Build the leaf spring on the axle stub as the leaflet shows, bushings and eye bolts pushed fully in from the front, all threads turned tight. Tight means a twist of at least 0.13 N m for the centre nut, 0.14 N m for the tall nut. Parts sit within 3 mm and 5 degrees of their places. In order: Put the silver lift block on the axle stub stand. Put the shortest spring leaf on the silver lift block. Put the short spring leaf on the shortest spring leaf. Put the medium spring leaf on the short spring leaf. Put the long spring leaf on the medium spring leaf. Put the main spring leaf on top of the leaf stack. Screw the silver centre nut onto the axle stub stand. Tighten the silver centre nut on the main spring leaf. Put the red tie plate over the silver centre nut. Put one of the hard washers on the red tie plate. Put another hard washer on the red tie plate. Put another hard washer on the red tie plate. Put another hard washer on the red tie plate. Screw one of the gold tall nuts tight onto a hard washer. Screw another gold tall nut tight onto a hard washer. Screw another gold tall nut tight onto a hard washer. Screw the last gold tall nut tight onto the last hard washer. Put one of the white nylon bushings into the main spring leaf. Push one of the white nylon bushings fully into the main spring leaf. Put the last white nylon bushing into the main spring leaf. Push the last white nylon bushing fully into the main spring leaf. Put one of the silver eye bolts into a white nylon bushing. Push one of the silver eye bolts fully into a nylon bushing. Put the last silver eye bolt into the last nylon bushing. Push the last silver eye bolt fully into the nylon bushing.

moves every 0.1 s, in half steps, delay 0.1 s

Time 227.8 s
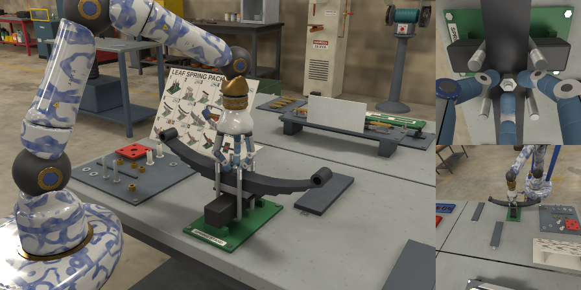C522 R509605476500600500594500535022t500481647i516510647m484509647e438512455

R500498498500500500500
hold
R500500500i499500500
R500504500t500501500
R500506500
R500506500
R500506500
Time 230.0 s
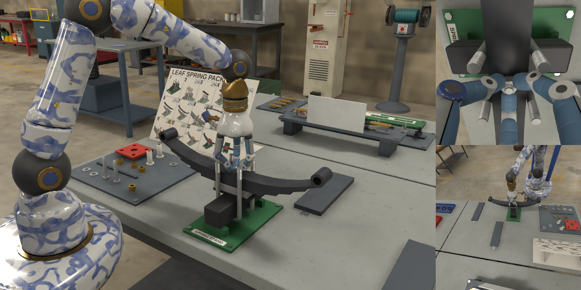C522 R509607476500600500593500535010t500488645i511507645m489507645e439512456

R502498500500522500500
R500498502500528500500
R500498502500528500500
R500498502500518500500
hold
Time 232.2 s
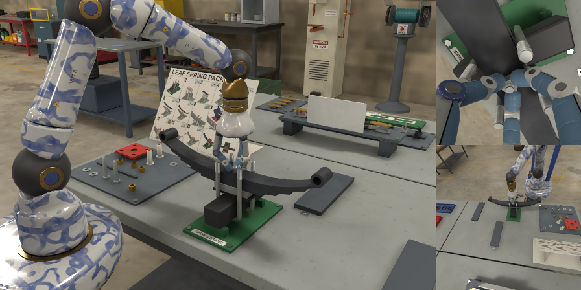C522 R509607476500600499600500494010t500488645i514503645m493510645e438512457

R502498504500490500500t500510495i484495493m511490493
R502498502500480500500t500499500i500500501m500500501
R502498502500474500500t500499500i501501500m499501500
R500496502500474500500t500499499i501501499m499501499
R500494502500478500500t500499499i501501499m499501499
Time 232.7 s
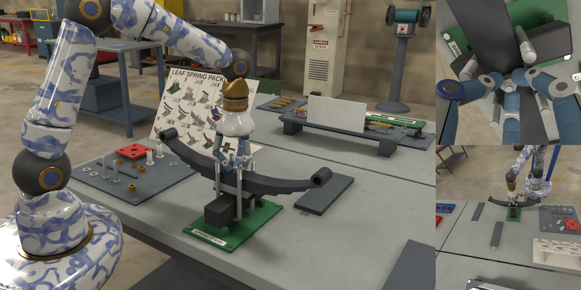C522 R510606476500600499600500506015t500485646i516504646m491511646e439512457

R500488502500484500500t500500499i501500500
R500474500500490500500i501500500
R500460500i500501500m498500500
R498456500t500498501i500503501m496499501
R500460500500494500500t500496501i502505501m493500501
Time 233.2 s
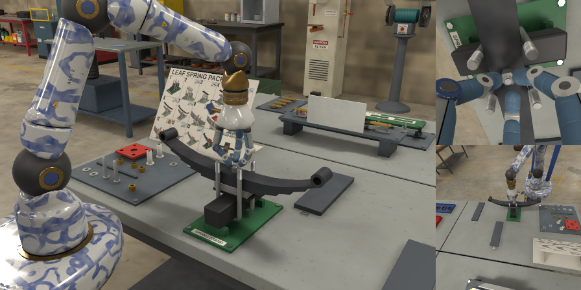C522 R510601476500600500598500519017t500484645i517504646m490512645e437511455

R500476500500462500500t500490501i507508501m489502501
R500490500500426500500t500486501i511509501m486506501
R500498500500406502500t500483500i514510500m484508500
R500500498500408502500i511507500m488506500
R502500500500440500500t500493500
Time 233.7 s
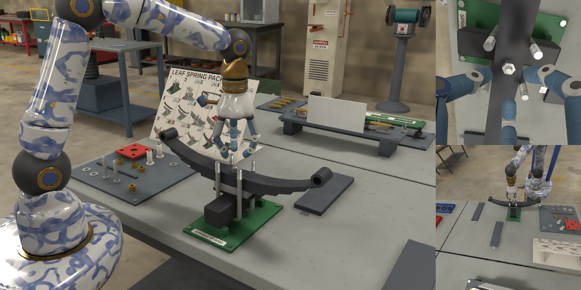C522 R509596476500600500580500560045t500469647i526515647m474516647e436510453

R500500500
hold
R500500500
R500494500t500497500i502501500m498501500
R500472502t500492500i507504500m493504500
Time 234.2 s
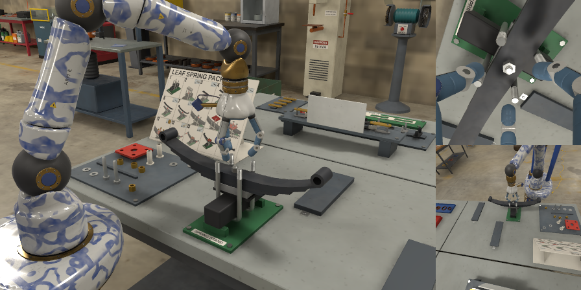C522 R510596476501600500562500579060t500462647i533519647m467519646e436510452

R495448506t500487500i511507500m488507500
R480432522t500484500i515509500m485508500
R461430544t500482500i516509500m484509500
R443454567500502502500t500482500i516509500m484509500
R434486578t500482500i516509500m484509500
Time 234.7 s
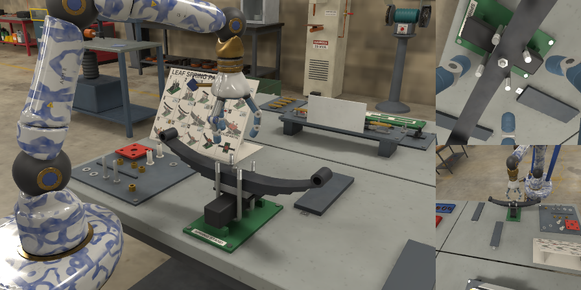C522 R506583481501600500562500579095t500444647i548528647m452528647e431508451

R429508585t500484500i515509500m485509500
R427514587i510506499
R427514585
R427516583502502500500
R427516585
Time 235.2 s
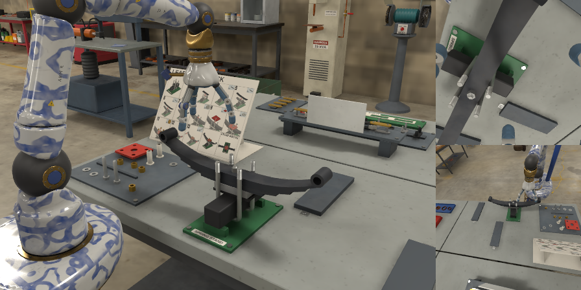C522 R487583502500600499563500578140t500422647i567539647m432539647e425507453

R425516585
R425516585
R427516585
R427514585
R427516585500502502500
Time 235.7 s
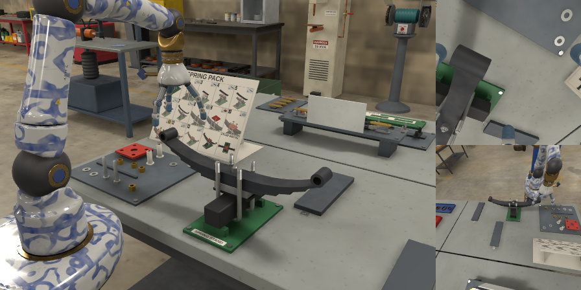C522 R468587524501600499563500577141t500422647i568539646m432539647e423509459

R427516585
R427516585
R427516583502500500500
R427516583
R427516583
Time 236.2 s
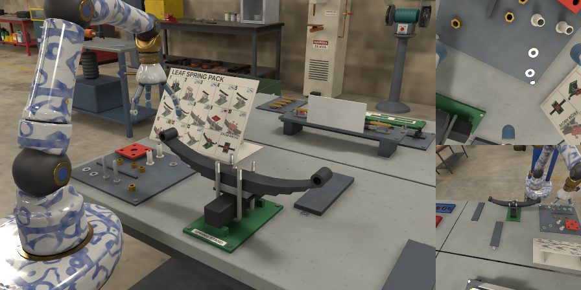C522 R448591546500600499564501577141t500422647i568539646m432539647e423513472

R427518583502502500500
R429524583
R432532579
R436552572
R445570563
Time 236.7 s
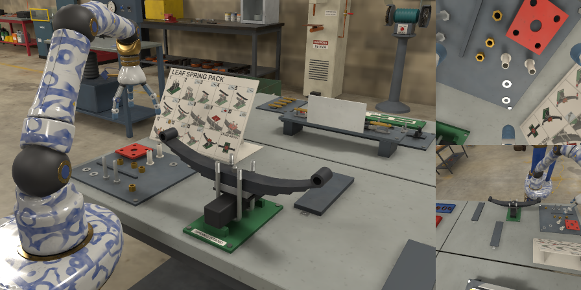C522 R429597568500600499565501576141t500422647i568539646m432539647e419524490

R461588546502502500500
R477596530
R491586513
R498566504
R500536500
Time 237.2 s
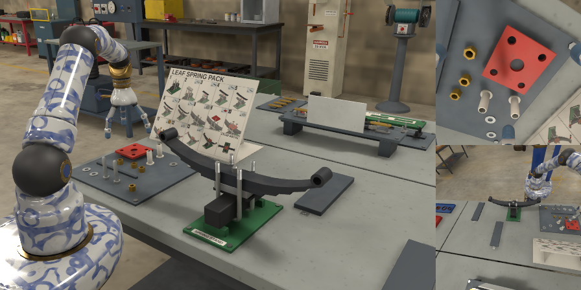C522 R420618579500600499566501575141t500422647i568539646m432539647e416535502

hold
hold
hold
hold
R503524494
R503548490500498500500
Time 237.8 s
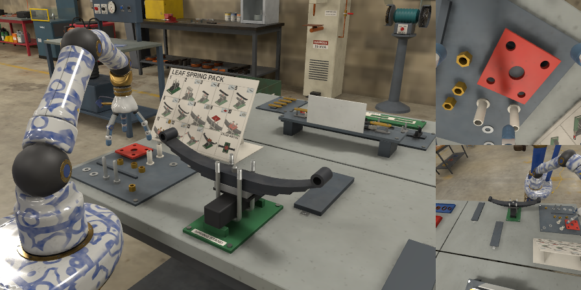C522 R419623579500600500566500575141t500422647i568539646m432539647e416536503

R503554492
R503546494500498498500
R500538496
R500530498
R500516498
